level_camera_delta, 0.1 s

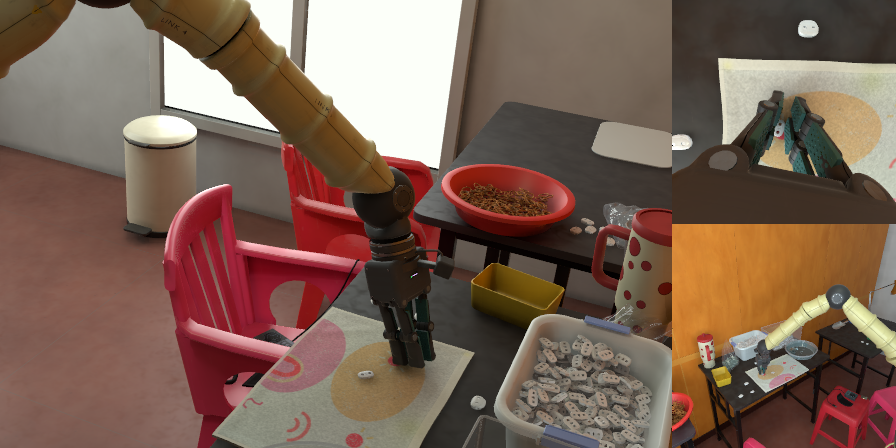R 165 736 1055, 26 94 -23, -66 0 -75, 14. Camera 764, 3 45 89, 100 -7 0

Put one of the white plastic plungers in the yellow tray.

R502493503500500500495
